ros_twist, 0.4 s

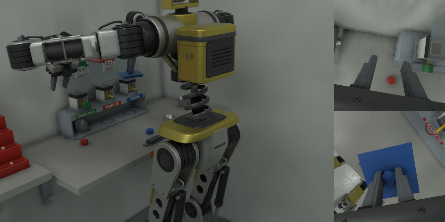R 387 -38 289, 7 17 -98, 93 -38 0, 21. L 508 229 254, 48 2 -88, 4 -100 0, 42. Base. Camera -812 870 610, 70 -64 -32, -69 -72 -4

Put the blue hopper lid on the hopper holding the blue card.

right_twist: {linear: {x: 0.123, y: -0.134, z: 0.161}, angular: {x: -0.02, y: 0.00, z: -0.95}}
right_gripper: {position: 0.015}
left_twist: {linear: {x: 0.000, y: 0.000, z: 0.000}, angular: {x: 0.00, y: 0.00, z: 0.00}}
left_gripper: {position: 0.042}
cmd_vel: {linear: {x: 0.000, y: 0.000}, angular: {z: 0.000}}
